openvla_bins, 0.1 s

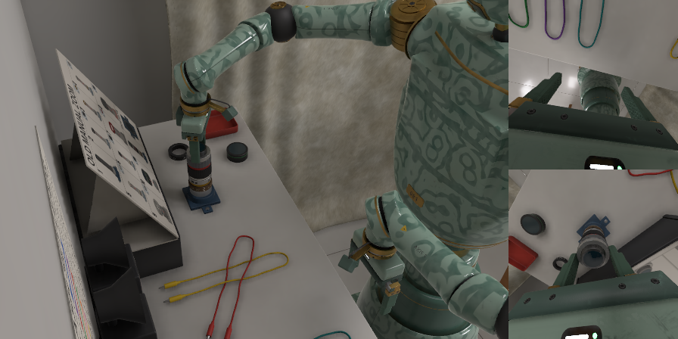R -134 -49 1386, -2 73 68, -13 68 -73, 56. L 232 233 1162, -2 73 68, -40 -63 67, 110. Base. Camera 1874, 2 -73 -68

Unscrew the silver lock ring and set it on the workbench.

128 128 128 129 97 99 108 128 128 128 128 128 128 255 128 128 128
